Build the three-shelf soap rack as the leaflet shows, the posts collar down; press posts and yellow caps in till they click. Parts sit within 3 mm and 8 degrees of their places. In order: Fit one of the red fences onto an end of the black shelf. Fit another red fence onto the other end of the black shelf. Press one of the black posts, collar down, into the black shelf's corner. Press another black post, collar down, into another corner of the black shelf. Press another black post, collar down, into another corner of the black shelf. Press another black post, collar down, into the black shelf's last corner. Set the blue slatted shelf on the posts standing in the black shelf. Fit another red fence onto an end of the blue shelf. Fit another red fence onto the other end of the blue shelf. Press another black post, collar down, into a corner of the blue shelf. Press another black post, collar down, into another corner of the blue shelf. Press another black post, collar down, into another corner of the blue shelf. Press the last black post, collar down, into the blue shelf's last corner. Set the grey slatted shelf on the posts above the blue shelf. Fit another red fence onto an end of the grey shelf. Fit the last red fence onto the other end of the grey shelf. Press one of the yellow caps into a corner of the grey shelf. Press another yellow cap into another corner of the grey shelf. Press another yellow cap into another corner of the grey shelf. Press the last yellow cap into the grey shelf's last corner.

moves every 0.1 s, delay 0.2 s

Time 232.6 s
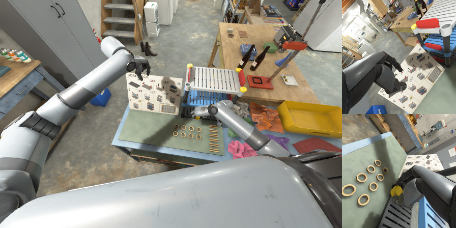C559 R543666353505597524402500519026t516524623i525567625m506566624r487541558e601602261 L462611382498600502453501412019t517478624i526429625m506456575r487460566e401578287 E490559

R486448500500503501500e503496504
R486448501500503500500e501497508
R485448504500504500500
R484449507500505501500
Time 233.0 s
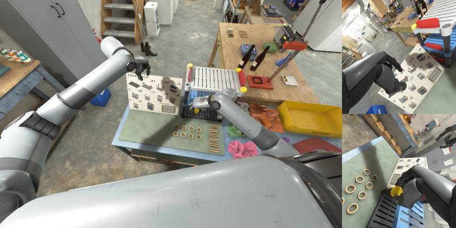C558 R537646353505597524403499524026t516524623i525567625m506566624r487542557e603600262 L462611382498600502453501412019t517478624i526429625m506456575r487460566e401578287 E490559

R485450511500506501500
R484452516500507500500
R484455522500507500500
R485462529499508501500
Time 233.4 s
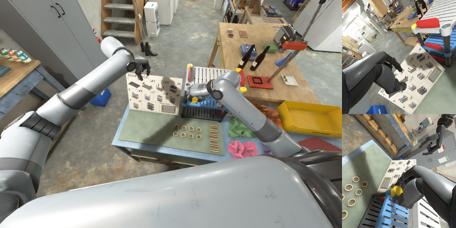C558 R531624357507597524405499532026t516524623i525567625m506566624r487542557e601599273 L462611382498600502453501412019t517478624i526429625m506456575r487460566e401578287 E490559

R486470533500509501500
R489482530501508501500
R493493523501506501500
R497502512500503500500t506534488r500501500
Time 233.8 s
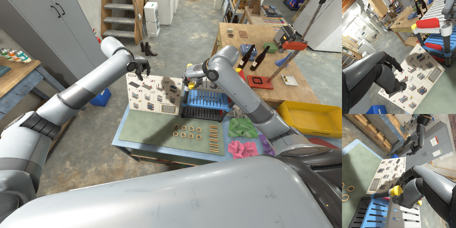C559 R524608370509597523410498544026t516524623i525567625m506566624r487542557e595596289 L462611382498600502453501412019t517478624i526429625m506456575r487460566e401578287 E490559

R500506504
R501506500
R500504500
hold
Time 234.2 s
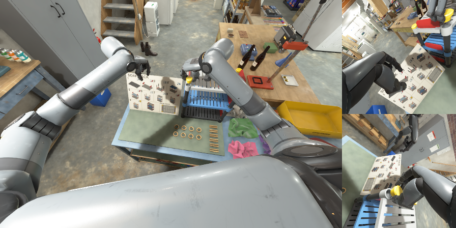C559 R523609375510597522412498547026t516524623i525567625m506566624r486543557e593596291 L462611382498600502453501412019t517478624i526429625m506456575r487460566e401578287 E490559

R499501500
hold
hold
R501502499499501501500
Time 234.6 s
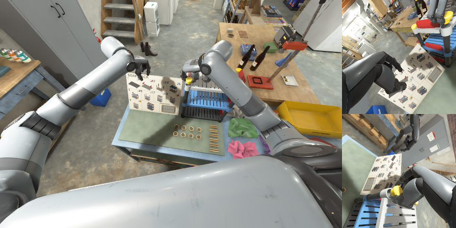C559 R523610375510597522412498547026t517524623i525567625m506566624r486543557e593596291 L462611382498600502453501412019t517478624i526429625m506456575r487460566e401578287 E490559

R501504499498501501500
R500506500498500501500
R500508500498499501500
R500509500
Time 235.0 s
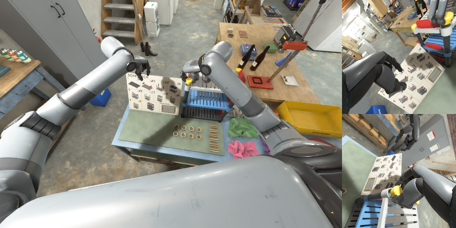C558 R523611375509597520412498548026t517524623i525567625m506566624r486543557e592596290 L462611382498600502453501412019t517478624i526429625m506456575r487460566e401578287 E490559

R500510500
R500512500
R500516499e497507494
R500513499
